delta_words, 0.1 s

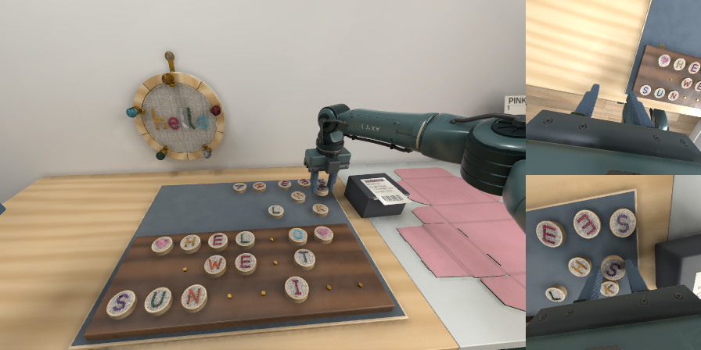R 173 363 511, 1 100 3, 99 -1 15, 40. L -383 183 207, -1 99 14, 100 0 7, 50. Base. Camera 413, 0 53 85, 100 0 0

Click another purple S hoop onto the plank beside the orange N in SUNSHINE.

R left 14 up 26 near 20 cw 8 close 11 B500500500
